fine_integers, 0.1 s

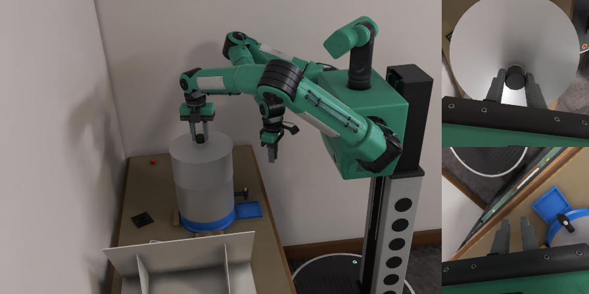R 335 -61 211, 0 0 -100, 54 84 0, 18. L 598 1 364, -1 1 -100, -97 23 1, 31. Base. Camera 596 1415 1150, -4 -86 -51, -99 8 -6
33526,-6052,21129,8818,30150,4,1762,59820,67,36384,19397,-24636,-180,3055,0,0,0

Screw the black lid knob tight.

33554,-6049,21124,8818,30151,2,1762,59816,27,35909,12839,-28551,-55,25,-6,-3,-1
